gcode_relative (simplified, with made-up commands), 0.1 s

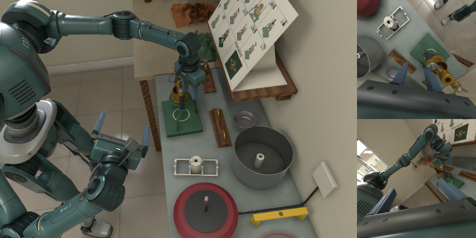R 455 -145 404, -8 98 -16, 90 0 -43, 110. L 604 128 250, 0 0 -100, -70 72 0, 43. Base. Camera 676 -550 965, -11 61 -79, 99 11 -6

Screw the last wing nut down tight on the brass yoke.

T2 G91 G1 X-7.2 Y-3.7 Z-0.1 A0.0 B0.0 C0.0 S42.3
